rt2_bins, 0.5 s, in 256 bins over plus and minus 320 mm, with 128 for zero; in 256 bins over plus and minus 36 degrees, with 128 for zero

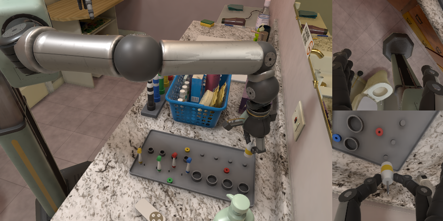R 614 -586 110, 15 1 -99, 22 97 4, 16, tips 0 -18 144, 23 97 134, 0 16 145, -23 97 134. L 301 205 345, 0 0 -100, 0 -100 0, 126, tips 0 76 145, 23 -74 147, 0 -74 147, -23 -74 147. Base. Camera 161 -924 670, 32 70 -64, 91 -42 0

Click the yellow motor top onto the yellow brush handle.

0 127 147 170 129 128 143 252 128 128 128 128 124 130 128 128 128 128 125 130 128 128 128 128 128 128 0 128 128 128 128 128 128 128 128 128 128 128 128 128 128 128
